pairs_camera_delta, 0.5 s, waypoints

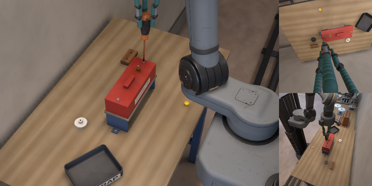R 20 -231 1212, -1 67 74, 13 74 -66, 31. Base. Camera 1059, 0 -67 -74

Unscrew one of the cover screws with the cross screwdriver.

position x=+0 y=+4 z=+2 rotation rx=-0.1 ry=+24.3 rz=+26.3 grip=-11 | base forward=+0 left=-1 turn_left=+0.0
